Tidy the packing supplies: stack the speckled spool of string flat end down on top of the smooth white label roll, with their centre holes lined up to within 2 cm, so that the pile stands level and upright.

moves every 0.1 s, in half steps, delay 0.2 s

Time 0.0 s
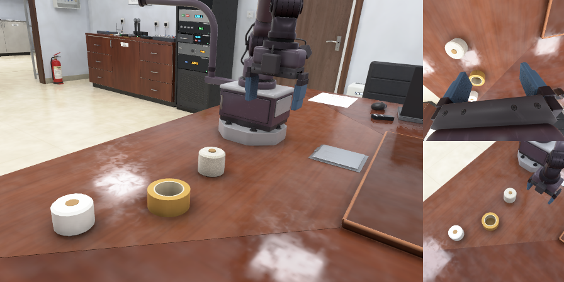C522 R535536409500600500582500443094e539448472

hold
R497502504498500502500
R490504511496502503500
R479510521493502507500
R467516534489504511500
R458526545482506514500
R451534552480506517500
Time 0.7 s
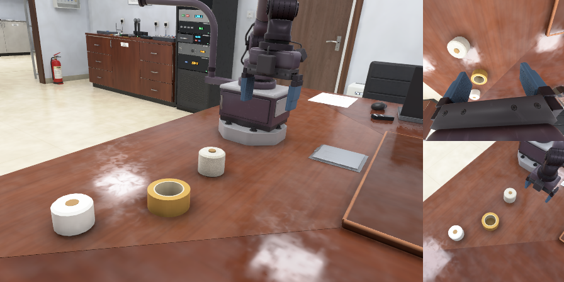C522 R531538412496600496581501442094e539447474

R448542554477508521500
R449548552475508523500
R456552545475508521500
R462554539477508519500
R469556534480506517500
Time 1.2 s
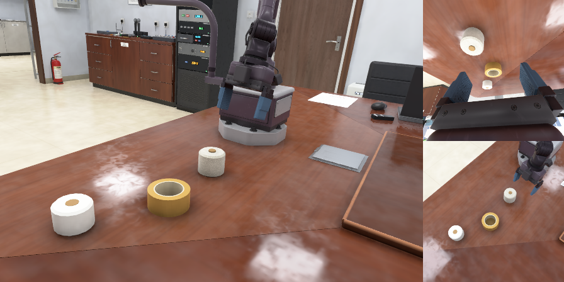C522 R518549425478595476577502436094e541443481

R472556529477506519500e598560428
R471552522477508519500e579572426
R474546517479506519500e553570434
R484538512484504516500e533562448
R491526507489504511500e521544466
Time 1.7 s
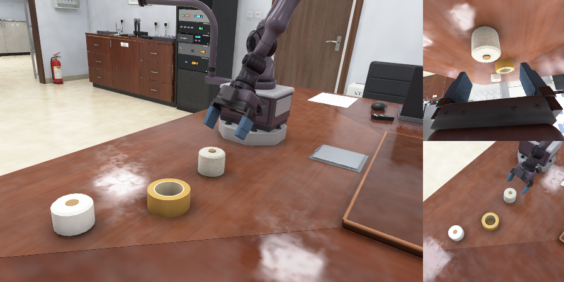C522 R510563433461583460572500431094e561455466

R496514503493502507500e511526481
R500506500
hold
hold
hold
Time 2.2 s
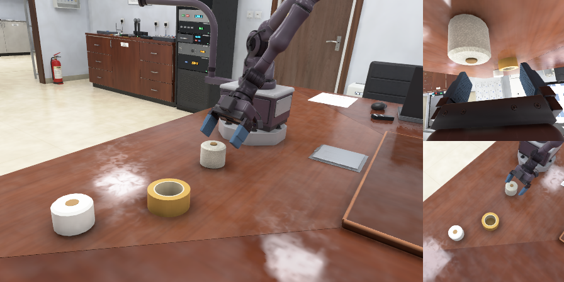C522 R508568434454576454571501430094e566465458

R500500502500502500500
R501500508500512500500e499496504
R504500519500524500500e499490508
R507500525498534500500e496486512
R508500529498538500500e496484514
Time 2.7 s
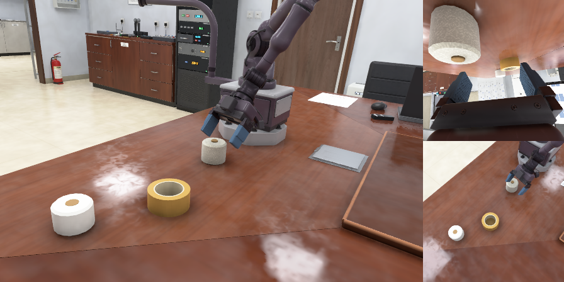C522 R509568435452576457567501426094e567465459

R508500531500540498500e496486512
R508500533500540498500e496488512
R508500533500540500500e497490510
R508498531500540500500e497492508
R508498529500536500500e499494506
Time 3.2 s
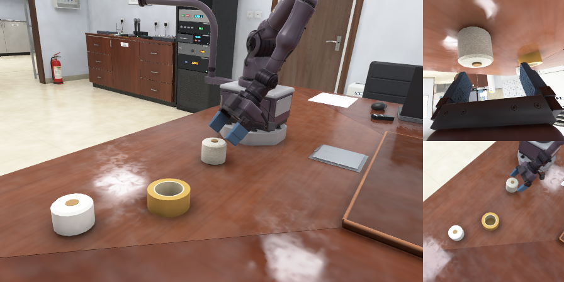C522 R511568444441577476537499407094e566461462

R507500525500532500500e496494503
R504500517500520500500
R501500506
hold
hold
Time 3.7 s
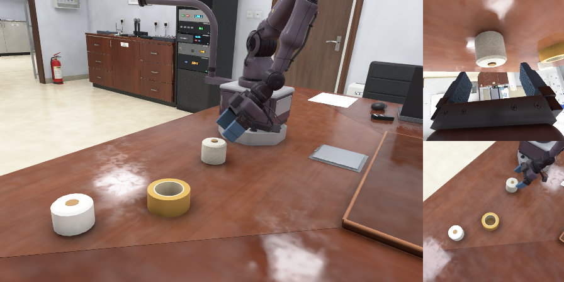C522 R512568450436577492512499401094e565459463

R494510503e488508486
R487524504e475518473
R479542503e460534454
R476554501e459548446
R478554499e466550451
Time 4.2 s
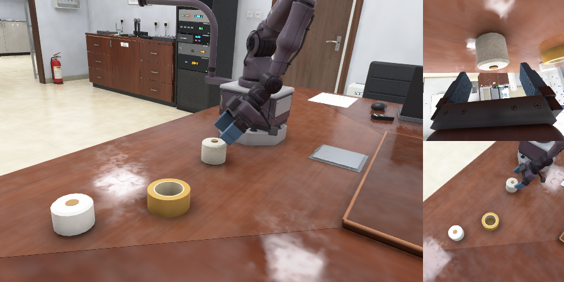C522 R510572450436577492512500401094e562461460

R482544500
R488530498502500500500
R492518499
R496508499
hold
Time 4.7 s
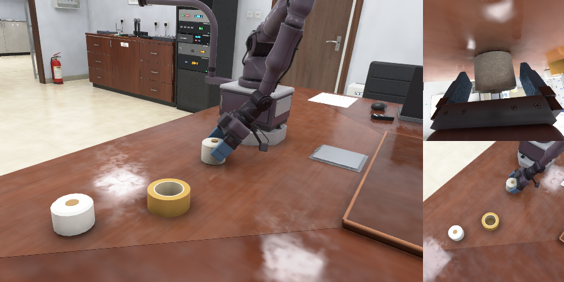C522 R506583450436576492512500401094e555472449

hold
R500500500500500500460
R500500500500500500460
R500500500500500500460
R500500500500500500490
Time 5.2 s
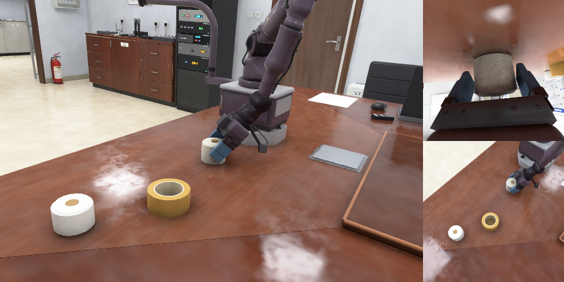C522 R505584450436576492512500401071e554474448

R500500500500500500490
R500500500500500500490
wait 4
R500486500
R500470500
R497444496
R488426486500498500500
R472424466500492500500
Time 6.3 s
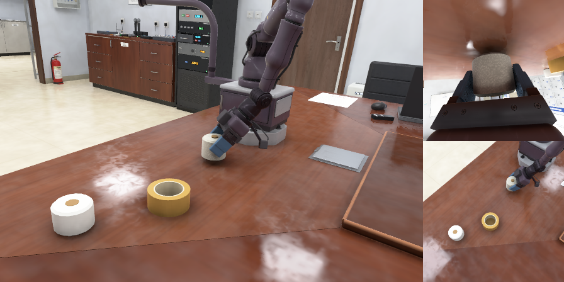C522 R505579450436577492512500401069e555471450

R457436446500488500500
R445454428500484500500
R438470419500480502500
R434484417500476502500
R435492415500474500500
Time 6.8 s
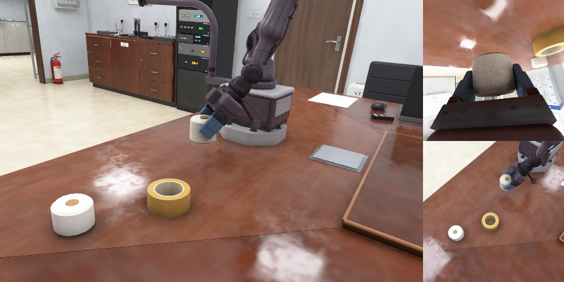C522 R495563437438577486522500402069e553458461

R433498412500472500500
R435498413498470500500
R435500413498470500500
R435500413500470500500
R435502413500472500500
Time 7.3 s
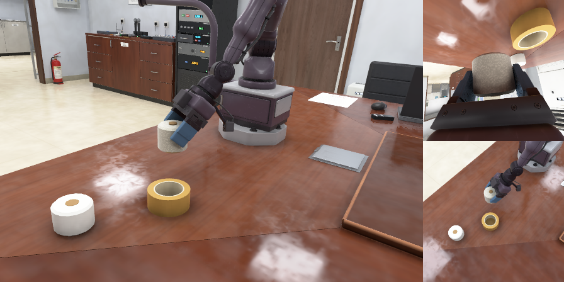C522 R478561414443577471545500411069e542462455

R437504413498474500500
R437508415498476500500
R440514419500478500500
R449518431500482500500
R459520446500488500500
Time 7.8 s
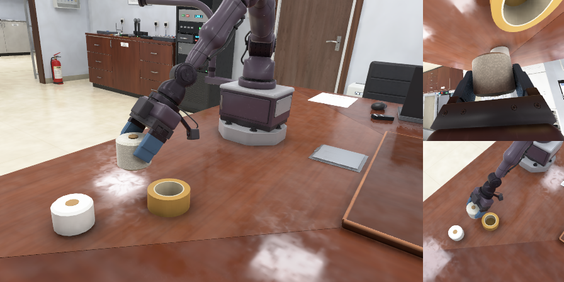C522 R460563391452577458565500424069e527473449

R473518462498494500500
R485514478
R493508489
hold
hold
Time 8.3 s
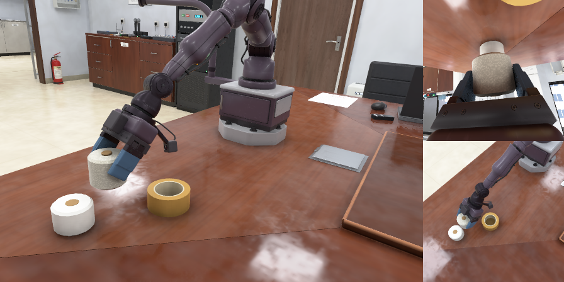C522 R452566380455577455571500429069e520486445

R500500500
R498500500
R491500493
R480500483
R468498469500498502500
R457500460
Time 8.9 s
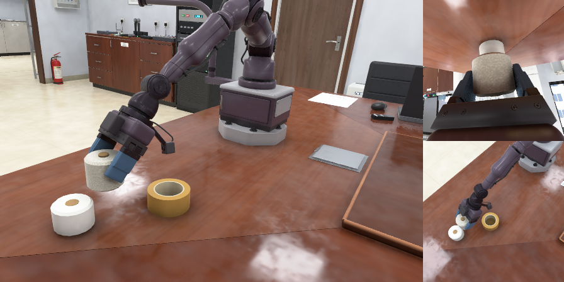C522 R451567379455577455570499429069e519488444

R455504458
R463510463
R477514477500500500500
R489516489
R497512496
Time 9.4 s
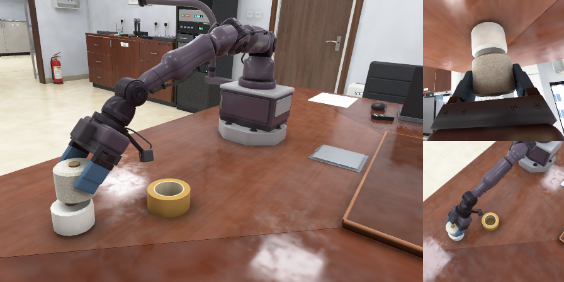C522 R441568369455577455571500430069e512505443

R498510500
R500508500
hold
R500504500
R500502500
